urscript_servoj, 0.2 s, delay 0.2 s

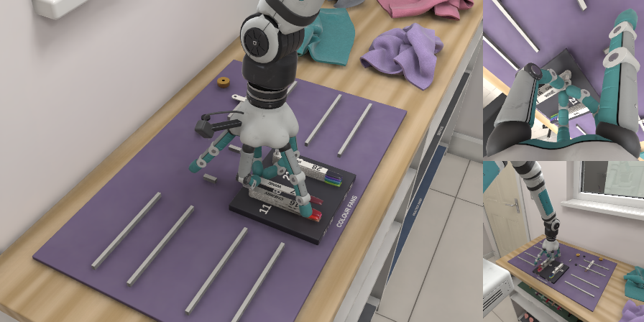R joints -2 46 109 17 26 82, 547 47 58, 0 13 -99, -10 -99 -13, 10, tips 0 -12 133, 102 -34 138, 7 10 133, -9 12 131, -98 -32 141. Torso joints 753. Base. Camera 301 686 713, 30 -68 -67, -92 -40 1
servoj([-0.0273, 0.7976, 1.9107, 0.3053, 0.4459, 1.4245])
rq_move(238)
set_thumb([0.000, -0.012, 0.133])
set_index([0.102, -0.034, 0.138])
set_middle([0.007, 0.010, 0.133])
set_ring([-0.009, 0.012, 0.131])
set_little([-0.098, -0.032, 0.141])
set_torso([0.753])
set_base([0.000, 0.000, 0.0000])

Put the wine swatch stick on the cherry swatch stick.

servoj([-0.0268, 0.8081, 1.9068, 0.3103, 0.4387, 1.4178])
rq_move(245)
set_thumb([0.000, -0.009, 0.130])
set_index([0.104, -0.034, 0.137])
set_middle([0.005, 0.008, 0.131])
set_ring([-0.009, 0.011, 0.131])
set_little([-0.097, -0.032, 0.141])
